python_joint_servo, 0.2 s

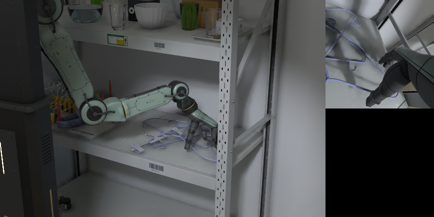R joints 43 15 87 -10 -70 9, 497 -408 44, -12 1 -99, 60 -79 -8, 108, tips 20 -7 149, 31 120 150, 8 120 150, -13 48 80. Torso joints 674. Base. Camera -1274 -1101 901, 84 41 -35, 44 -90 -1
arm.servo_j([0.742, 0.256, 1.512, -0.173, -1.226, 0.159])
arm.gripper.move(0.108)
arm.move_thumb(0.020, -0.007, 0.149)
arm.move_index(0.031, 0.120, 0.150)
arm.move_middle(0.008, 0.120, 0.150)
arm.move_ring(-0.013, 0.048, 0.080)
torso.move(0.674)
base.move(0.000, 0.000, 0.000)

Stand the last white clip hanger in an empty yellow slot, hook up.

arm.servo_j([0.740, 0.264, 1.543, -0.171, -1.265, 0.153])
arm.move_index(0.031, 0.119, 0.150)
